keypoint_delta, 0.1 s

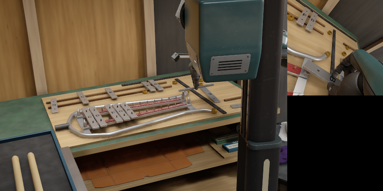R 184 605 1628, 5 99 9, -7 -9 99, 5, tips 16 34 123, 15 63 125, 6 45 62, -10 43 56, -22 42 51. Base. Camera 692, -2 37 93, 100 5 0

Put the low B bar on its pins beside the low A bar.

R473500485494500511484501499t500509498i502487496m500500500r500500500l500500500
